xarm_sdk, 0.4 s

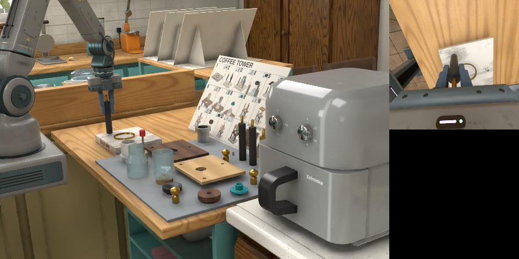R 415 218 1008, 0 0 -100, 99 -12 0, 21. Base. Camera -154 -1482 1422, 46 85 -27, 87 -48 -5
arm.set_servo_cartesian([414.9, 217.9, 1008.3, 179.9, 0.1, 83.4])
arm.set_gripper_position(161)
base.move(0.0, 0.0, 0.0)

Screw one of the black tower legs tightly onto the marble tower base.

arm.set_servo_cartesian([414.1, 217.8, 1008.0, 179.6, -0.4, 30.0])
arm.set_gripper_position(0)
